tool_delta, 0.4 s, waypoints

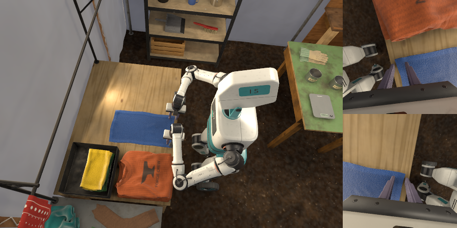R 95 1479 725, -7 100 1, 99 7 -9, 37. L 80 1479 531, -7 100 1, -99 -7 14, 37. Base. Camera 2304, 5 89 45, 100 -6 0

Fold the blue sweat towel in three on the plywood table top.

R500502512 L500498512 B501500500
